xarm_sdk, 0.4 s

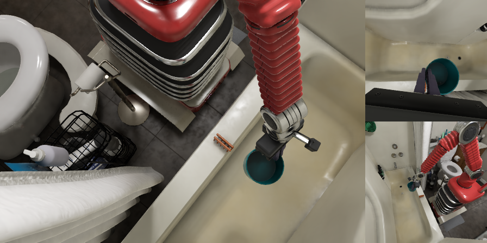R 601 -183 761, 34 -11 -93, -14 -99 7, 7. Camera 412 -389 1749, -8 11 -99, 78 63 0
arm.set_servo_cartesian([601.2, -182.7, 761.1, 175.7, -20.5, -6.5])
arm.set_gripper_position(43)

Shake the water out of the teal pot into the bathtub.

arm.set_servo_cartesian([713.5, -144.2, 710.6, 187.4, -34.8, -24.3])
arm.set_gripper_position(2)
